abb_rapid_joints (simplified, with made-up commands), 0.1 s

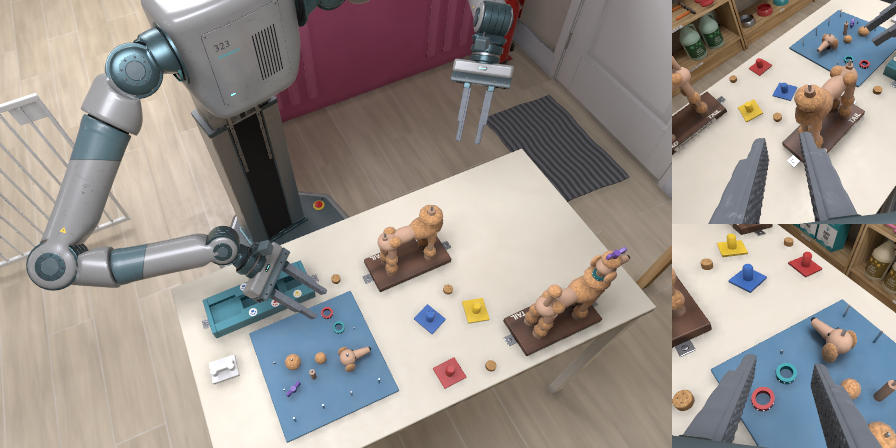R joints 37 55 -71 127 -163 47 48, 555 -160 909, 63 44 -64, 57 -82 0, 54. L joints 10 73 -4 128 -89 60 -14, 518 321 1111, 45 -57 -68, -79 -62 0, 32. Torso joints 810. Base. Camera 1036 -337 2018, -48 26 -84, 58 81 -8
T_ROB_R: MoveAbsJ [36.8,55.3,-70.5,127.3,-163.5,47.2,48.3], v10, fine, tool0;
T_ROB_R: g_MoveTo 54.2;
T_ROB_L: MoveAbsJ [10.1,72.9,-3.8,128.1,-88.7,59.6,-14.4], v10, fine, tool0;
T_ROB_L: g_MoveTo 31.6;
Set_torso [809.9];
Set_base [0.0,0.0,0.0];

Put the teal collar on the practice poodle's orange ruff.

T_ROB_R: MoveAbsJ [30.9,53.3,-66.4,121.8,-164.3,42.9,44.2], v300, fine, tool0;
Set_base [0.1,0.1,0.0];
